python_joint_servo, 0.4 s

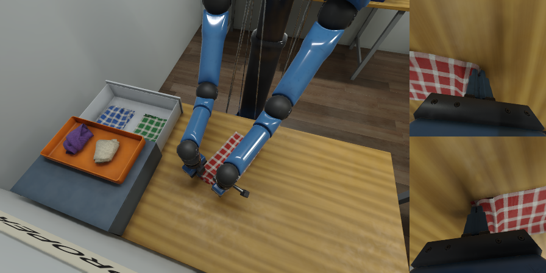R joints -8 32 70 7 -104 -59, 603 -119 29, -6 10 -99, -93 37 9, 2. L joints -19 46 41 6 -90 -93, 632 -2 14, -8 -9 -99, 93 -38 -4, 4. Torso joints 648. Base. Camera 909 60 885, -49 -22 -84, -35 94 -4
right.servo_j([-0.135, 0.556, 1.216, 0.115, -1.813, -1.029])
right.gripper.move(0.002)
left.servo_j([-0.334, 0.809, 0.713, 0.107, -1.567, -1.622])
left.gripper.move(0.004)
torso.move(0.648)
base.move(0.000, 0.000, 0.000)

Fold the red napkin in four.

right.servo_j([-0.153, 0.544, 1.223, 0.062, -1.780, -1.025])
right.gripper.move(0.012)
left.servo_j([-0.333, 0.811, 0.693, 0.110, -1.553, -1.625])
